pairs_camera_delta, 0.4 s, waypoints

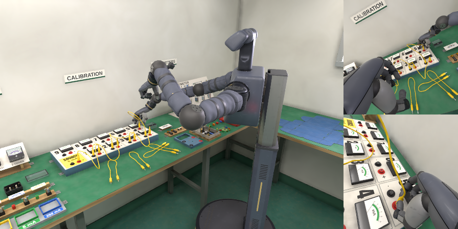R -226 76 1702, -8 99 8, -100 -8 4, 2, tips 18 34 106, 19 56 108, 6 45 63, -10 43 56, -22 42 51. L -97 -68 1252, 14 85 51, 75 24 -61, 14, tips 17 -27 107, 17 -67 107, 6 -43 74, -10 -40 66, -21 -39 60. Base. Camera 776, 0 -93 -37

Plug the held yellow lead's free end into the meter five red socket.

R: position x=+1 y=+13 z=+6 rotation rx=+0.1 ry=+0.2 rz=-0.6 grip=-2 thumb thumb_x=+3 thumb_y=+21 thumb_z=-13 index index_x=+5 index_y=-21 index_z=-15 middle middle_x=+0 middle_y=+0 middle_z=+0 ring ring_x=+0 ring_y=+0 ring_z=+0 little little_x=+0 little_y=+0 little_z=+0 | L: position x=-3 y=+1 z=+1 rotation rx=-0.1 ry=+0.0 rz=-0.1 grip=-1 thumb thumb_x=+0 thumb_y=+0 thumb_z=+0 index index_x=+0 index_y=+0 index_z=+0 middle middle_x=+1 middle_y=+0 middle_z=+0 ring ring_x=+0 ring_y=+0 ring_z=+0 little little_x=+0 little_y=+0 little_z=+0
